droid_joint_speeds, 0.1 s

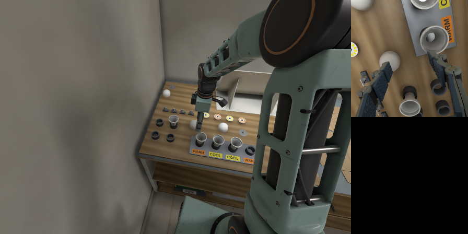R joints -20 28 7 108 -4 44 -69, 447 198 129, -1 0 -100, -99 -14 1, 70. Torso joints 381. Base. Camera -7 161 693, 61 22 -77, 34 -94 0

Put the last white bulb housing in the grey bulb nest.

[-0.59, 0.35, -0.23, -0.52, 0.13, 0.15, 0.27, 0.49, 0.009, 0.000, 0.000, 0.00]
